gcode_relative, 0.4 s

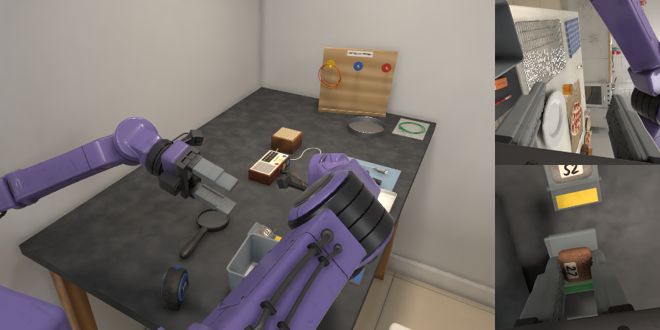R 653 -249 32, 3 20 -98, 99 -12 0, 30. L 497 -139 249, -16 -96 -25, -31 -19 93, 64. Camera -11 -361 655, 80 29 -53, 34 -94 0

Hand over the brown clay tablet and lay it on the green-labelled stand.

T1 G91 G1 X0.3 Y0.0 Z-0.3 A0.0 B0.0 C0.0 S0.0
